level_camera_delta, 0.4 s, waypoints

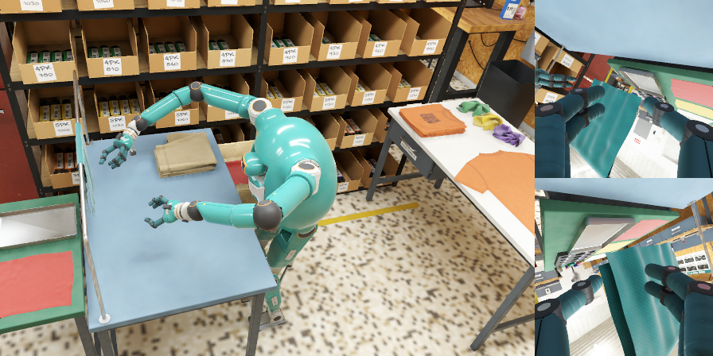R -552 1271 1503, -42 33 -85, 82 -27 -51, 48, tips 0 -34 145, 12 32 146, -12 32 146. L -316 1263 1222, -79 48 37, -20 37 -91, 44, tips 0 31 145, 12 -30 147, -12 -30 146. Base. Camera 2279, 6 65 76, 100 -10 0

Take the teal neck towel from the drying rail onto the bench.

R456522454500500500501t500500500i500500500m500501500 L374515491492500524501t500500500i500500500m500499500 B500500500
